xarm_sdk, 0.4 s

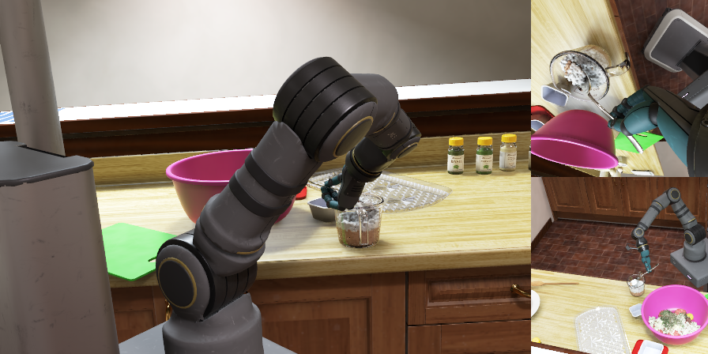R 442 109 130, 30 95 -11, -27 -3 -96, 0, tips 14 32 104, 20 43 105, 6 41 105. Camera -325 -519 414, 67 70 -25, 71 -70 -6
arm.set_servo_cartesian([442.1, 109.0, 130.4, -96.6, 14.4, -19.5])
arm.set_gripper_position(0)
arm.move_thumb(13.6, 32.4, 104.4)
arm.move_index(20.0, 42.9, 105.5)
arm.move_middle(6.1, 41.1, 104.9)

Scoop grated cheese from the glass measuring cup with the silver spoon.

arm.set_servo_cartesian([428.1, 112.2, 119.5, -94.6, -1.8, -19.3])
arm.move_thumb(15.8, 56.4, 93.4)
arm.move_index(16.5, 30.3, 99.8)
arm.move_middle(3.7, 31.1, 98.5)
